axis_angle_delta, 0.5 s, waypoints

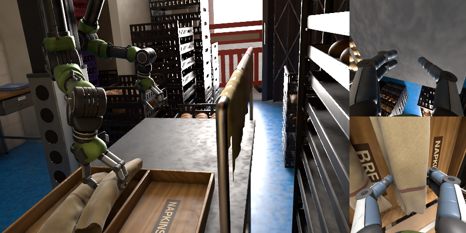R 330 -453 80, 41 1 -91, 91 3 41, 51, tips 0 -34 145, 12 33 146, -12 35 146. L 225 199 122, 39 -11 -91, -88 23 -41, 43, tips 0 31 145, 12 -30 147, -12 -30 146. Base. Camera 717 -1063 470, -29 91 -29, 96 28 -8

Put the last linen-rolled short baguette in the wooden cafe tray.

right position: -0.3 -0.1 -3.3; rotation: -0.03 1.00 0.00 5.9; gripper: 3.6; thumb: 0.0 2.1 -0.5; index: 0.0 -1.5 -0.3; middle: 0.0 -1.7 -0.4
left thumb: 0.0 0.0 0.0; index: 0.0 0.0 0.0; middle: 0.0 0.0 0.0
base: 0.0 0.0 0.0
